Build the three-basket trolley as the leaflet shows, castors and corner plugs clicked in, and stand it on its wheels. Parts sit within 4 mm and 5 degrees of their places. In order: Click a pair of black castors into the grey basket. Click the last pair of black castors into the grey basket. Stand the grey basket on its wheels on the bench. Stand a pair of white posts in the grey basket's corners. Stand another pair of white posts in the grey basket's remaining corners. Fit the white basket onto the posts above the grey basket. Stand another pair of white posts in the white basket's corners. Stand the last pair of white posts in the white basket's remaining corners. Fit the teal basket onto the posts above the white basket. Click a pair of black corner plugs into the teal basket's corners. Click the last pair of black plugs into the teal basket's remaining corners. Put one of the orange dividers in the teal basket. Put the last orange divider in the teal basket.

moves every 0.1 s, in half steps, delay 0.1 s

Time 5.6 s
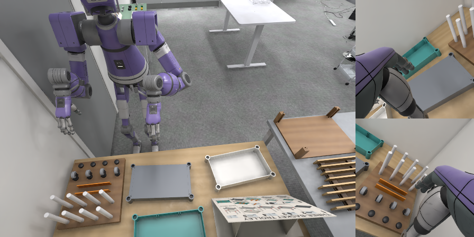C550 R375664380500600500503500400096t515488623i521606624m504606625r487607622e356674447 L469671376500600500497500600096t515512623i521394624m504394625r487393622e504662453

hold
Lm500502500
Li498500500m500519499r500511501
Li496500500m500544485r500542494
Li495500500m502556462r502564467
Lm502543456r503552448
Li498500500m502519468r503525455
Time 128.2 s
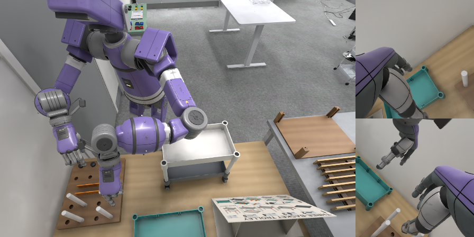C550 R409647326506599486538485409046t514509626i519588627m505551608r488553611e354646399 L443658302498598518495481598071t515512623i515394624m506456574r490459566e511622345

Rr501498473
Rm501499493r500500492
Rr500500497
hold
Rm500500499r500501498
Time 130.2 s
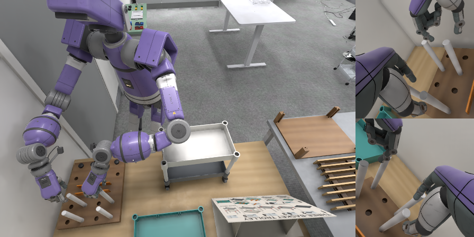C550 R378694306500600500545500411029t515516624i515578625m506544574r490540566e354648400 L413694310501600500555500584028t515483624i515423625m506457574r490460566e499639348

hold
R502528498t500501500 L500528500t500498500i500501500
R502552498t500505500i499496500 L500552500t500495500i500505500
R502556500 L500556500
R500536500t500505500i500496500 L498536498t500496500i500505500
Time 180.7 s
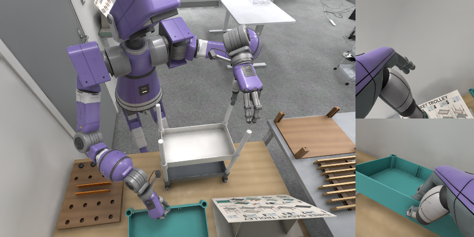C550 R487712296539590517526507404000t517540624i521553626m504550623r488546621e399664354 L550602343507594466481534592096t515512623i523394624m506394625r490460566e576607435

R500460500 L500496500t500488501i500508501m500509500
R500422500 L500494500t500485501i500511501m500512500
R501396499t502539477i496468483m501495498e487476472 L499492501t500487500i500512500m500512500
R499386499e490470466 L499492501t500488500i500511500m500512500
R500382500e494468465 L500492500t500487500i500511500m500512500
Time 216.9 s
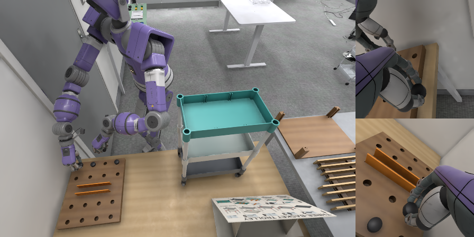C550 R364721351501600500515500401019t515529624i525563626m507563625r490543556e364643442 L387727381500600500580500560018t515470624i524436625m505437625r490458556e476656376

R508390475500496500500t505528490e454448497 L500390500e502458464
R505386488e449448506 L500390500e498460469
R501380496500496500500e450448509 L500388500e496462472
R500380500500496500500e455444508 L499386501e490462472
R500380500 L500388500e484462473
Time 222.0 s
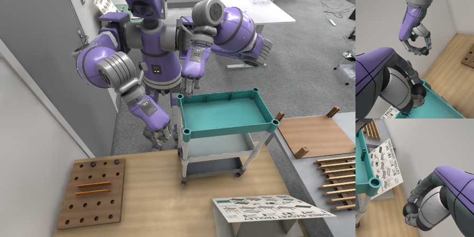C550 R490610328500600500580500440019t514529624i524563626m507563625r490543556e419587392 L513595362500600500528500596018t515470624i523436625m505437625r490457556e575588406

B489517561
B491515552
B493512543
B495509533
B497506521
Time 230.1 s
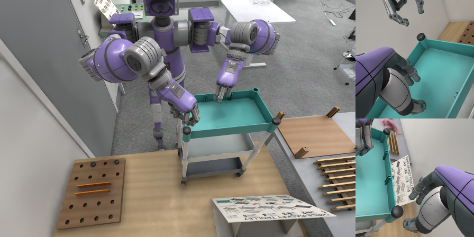C550 R503605338500600500589500455036t515521624i524573625m506572625r490540566e427588386 L540614374500600501539499592036t515479624i524428626m507428625r490460566e600598442

hold
L500502500
hold
B500498498
B499495494
B498489488
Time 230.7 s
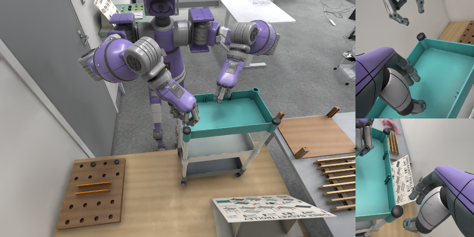C550 R503605338500600500589500454036t515521624i524573625m506572625r490540566e427588386 L540615374500600501540499592036t515479624i524428626m507428625r490460566e600598442

B498483482
B497477476
B496473472
L498500500 B495468467
B494466463
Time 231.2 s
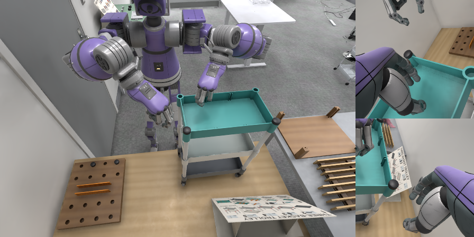C550 R481605337500600500585500448036t515521624i524573625m506572625r490540566e411589391 L521615370500600501547499588036t515479624i524428626m507428625r490460566e588598434

B494464461
B494462460
B494462460
B493463461
B494466463
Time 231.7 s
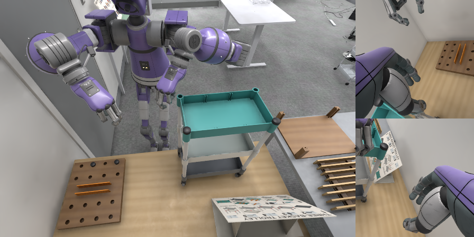C550 R442605340500600500577500436036t515521624i524573625m506572625r490540566e381589402 L486615367500600501559499581036t515479624i524428626m507428625r490460566e562598421

B495468465
B496472469
B496476474
B497481480
B498486486
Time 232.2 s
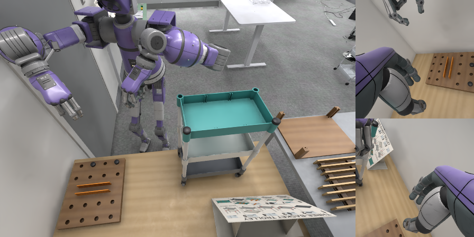C550 R412605346500600500569500428036t515521624i524573625m506572625r490540566e357589415 L458615368500600501567499574036t515479624i524428626m507428625r490460566e539598413

B499492492
hold
hold
hold
hold
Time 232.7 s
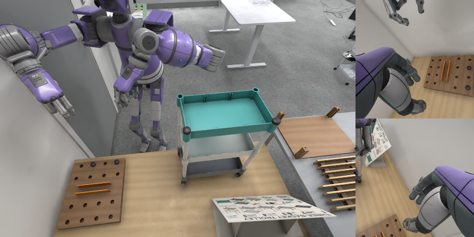C550 R407605347500600500568500427036t515521624i524573625m506572625r490540566e352589419 L454615369500600501569499573036t515479624i524428626m507428625r490460566e533598412

hold
R498540501500504500500t500497500i500502500m500503500 L508504544t500502500i500497500m499497500
R502580499500508500500i500503500 L522512585500502500500t500503500
R503604501500512500500 L526532603500504500500i500497500
R501596502500512500500 L521554588500504500500m500499500
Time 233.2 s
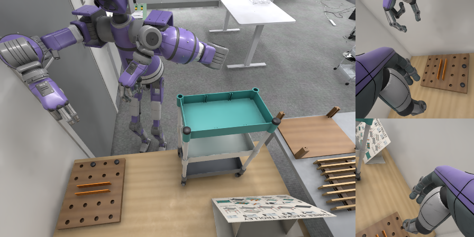C550 R407615347500600500565500424041t515519624i524575625m506575625r490540566e350593419 L456616379500600500569500572040t515481624i524426626m506425625r490460566e537598416

R498602501500512500500 L514584561502504499500
R499600498500510500500e482548510 L509604533502504499500
R499600498500510500500e487544511 L503612514
R500598500500512500500 L501614504501504502500
R500596500500512500500 L500612500
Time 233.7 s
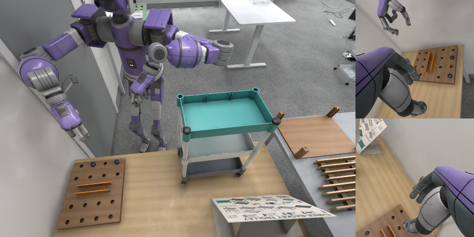C550 R407641347500600500557500418042t515518624i524576625m506575625r490540566e345607422 L459640390501600501571499570042t514482624i524425626m506425625r490460566e547602429

R500602500500510500500 L501614502500504500500
R500602500500510500500 L500616500
R500600500500512500500 L500616500
R500596500499512498500e505544509 L500612500498502501500
R500600500500510500500e508544510 L500612500498504501500e491532491
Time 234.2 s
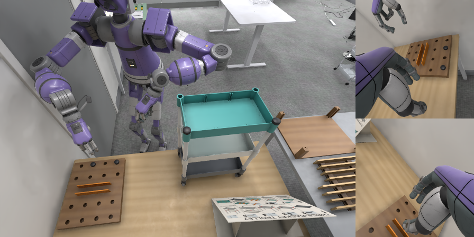C550 R407666347500600501549501413042t515518624i524576625m506575625r490540566e345620424 L459669391500600501573499568042t515482624i524425626m506425625r490460566e547609432

R500598500498510501500e511544509 L500612500
R500598500498512501500 L499612498500502500500
R500598500500512500500 L495614497500504500500
R498600501500512500500 L488614496
R494596502498512501500 L477606489498502501500
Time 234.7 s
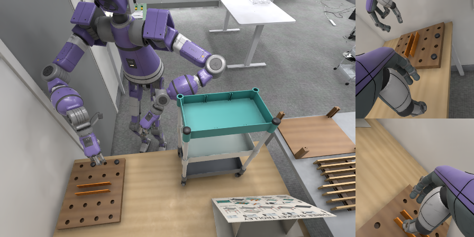C550 R407691348500600501540501408042t515518624i524576625m506575625r490540566e349631427 L458698390500600501576499566042t515482624i524425626m506425625r490460566e543620428

R489598506498512501500 L465604484500504500500
R480598509500512500500 L450598477
R472592511500512500500e513536519 L436588471498504501500
R458586518500514500500e502532525 L421572465
R448578521498514501500e493530530 L411558462497504499500
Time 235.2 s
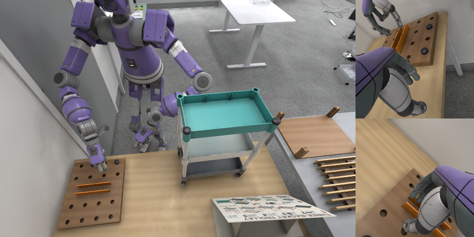C550 R402716349500600501530501405042t515518624i524576625m506575625r490540566e354643431 L446723385500600501578500563042t515482624i524425626m506425625r490460566e530638422

R437568525498514501500 L405542456
R430560530500514500500 L401532455500502500500e401532457
R422546532500514500500 L398520454500502500500e399520458
R415538535500512500500 L396516454498504501500e394514461
R411528536500512500500 L398514454
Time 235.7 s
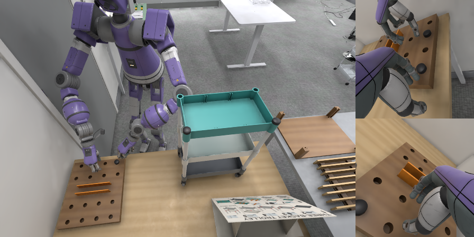C550 R385731357500600500518500402042t515518624i524576625m506575625r490540566e349649439 L421733374500600501579499561042t515482624i524425626m506425625r490460566e505648412

R418520533500510500500 L406512458498502501500
R447514524500506500500 L436506473
R482504508
L501500497
hold
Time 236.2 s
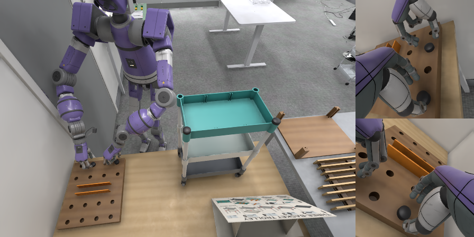C550 R371735362500600500512500401042t515518624i524576625m506575625r490540566e341650446 L405735367500600500580500560042t515482624i524425626m506425625r490460566e485650407

L500500500
hold
hold
R500500500 L503500501
hold
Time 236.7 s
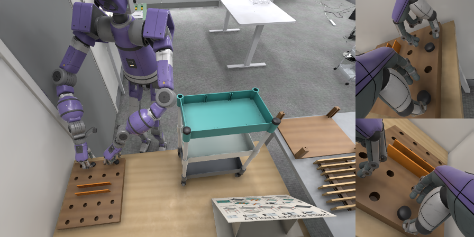C550 R371735362500600500512500401042t515518624i524576625m506575625r490540566e341650446 L406735367500600500580500560042t515482624i524425626m506425625r490460566e485650407

hold
hold
R501514497t500506500i500495500m500495500 L501514497t500495500i500506500m500505500
R501528497 L501528497
R504536499t500506500i500495500m500495500 L501536497t500495500i500506500m500505500
R499530498t500505500i500495500m500495500 L499530498t500496500i500506500m500505500
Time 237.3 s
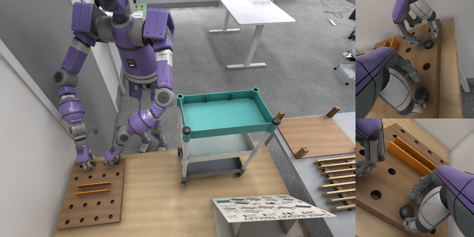C550 R371738362500600500512500401033t515523624i524571625m506571625r490540566e343651446 L406738366500600500580500560033t515478624i524430626m506429625r490460566e484651407

R500518500t500504500i500495500m500495500 L500520500t500496500i500506500m500505500
R500508500t500504500i500495500m500495500 L500508500t500496500i500506500m500505500
Rt500504500i500495500m500495500 Lt500496500i500506500m500505500
Rt500505500i500495500m500495500 Lt500496500i500506500m500505500
Rt500501500i499499500m500499500 Lt500499500i500502499m500501500
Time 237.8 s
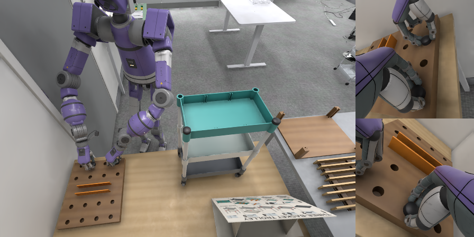C550 R371742362500600500512500401022t515527625i524565626m506565626r490540566e347653445 L406742366500600500580500560022t515474625i524437626m506435625r490460566e481652409

Rt501511497i499495498m500496498r500500499 Lt501488497i499506498m500504498r500500499
Rt502522492i498490496m500491495r500500497 Lt502477493i498510496m500508496r500500497
Rt503529489i498486495m500487494 Lt503470489i497514495m499512494
Rr500500497 Lt503472490r500500497
Ri498485495m499486494r500500497 Li497516494m499514494r500500497
Lt503473490
